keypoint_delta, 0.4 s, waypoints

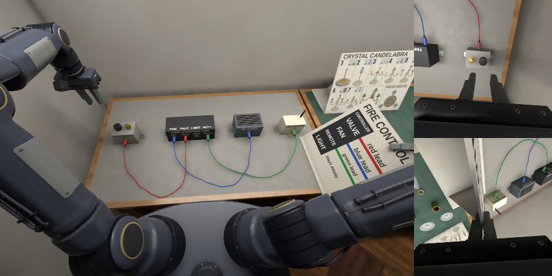R 631 529 292, -47 75 46, -86 -50 -6, 3. L -406 480 457, -1 100 0, -100 -1 -7, 27. Base. Head -4 58. Camera 1573, 0 85 53, 100 0 0

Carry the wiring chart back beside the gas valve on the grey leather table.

R496466488492497499500502498 L500500500 B500500500 E501499
